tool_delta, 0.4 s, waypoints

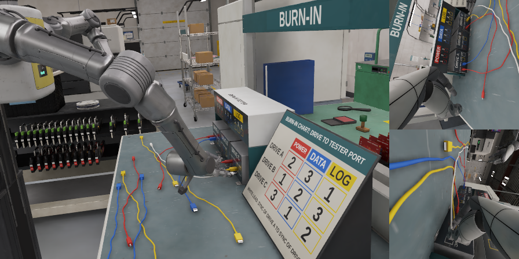R 75 477 1084, 85 48 22, -22 -5 97, 1, tips 16 36 136, 17 59 136, 7 48 68, -11 47 60. L -193 315 1609, 27 82 51, -88 0 47, 11, tips 15 -31 134, 17 -70 135, 7 -47 80, -11 -44 71. Base. Camera 523, -2 28 96, 100 7 0

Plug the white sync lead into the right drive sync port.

R499500500500500500499t499515496i502487495m500500501r500500500 L500500500500500500499t500500500i500500500m500500499r500500499 B500500500
